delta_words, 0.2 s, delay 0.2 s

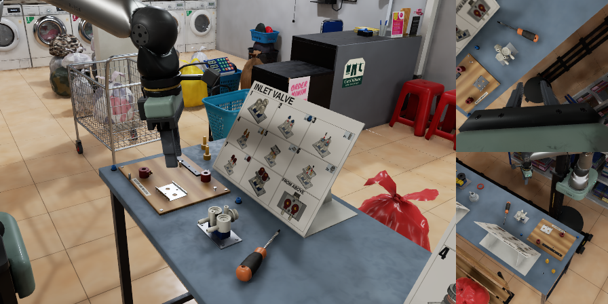R -91 325 670, 12 99 0, -3 0 -100, 36. Base. Camera 582, 1 43 90, 100 -3 0

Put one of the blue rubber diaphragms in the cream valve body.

R right 39 down 54 away 72 tipaway 3 ccw 10 tipright 4 B500500500
